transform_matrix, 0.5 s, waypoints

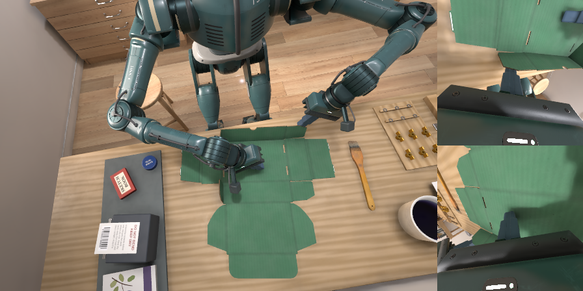R 484 3 15, 4 58 -81, 2 -81 -58, 0. L 381 164 49, -2 -42 -91, -17 -89 42, 0. Base. Camera 680 -101 680, -40 -2 -91, 16 98 -9
right matrix: 0.999 0.025 0.042 0.484 -0.004 -0.814 0.581 0.003 0.048 -0.580 -0.813 0.015; gripper: 0.000
left matrix: 0.986 -0.168 -0.018 0.381 -0.159 -0.892 -0.424 0.164 0.055 0.421 -0.905 0.049; gripper: 0.000
base: 0.000 0.000 0.000

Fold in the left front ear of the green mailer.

right matrix: 0.999 0.009 0.031 0.483 -0.009 -0.836 0.549 -0.002 0.031 -0.549 -0.835 -0.005
left matrix: 0.986 -0.165 -0.018 0.446 -0.157 -0.893 -0.421 0.119 0.053 0.418 -0.907 0.046
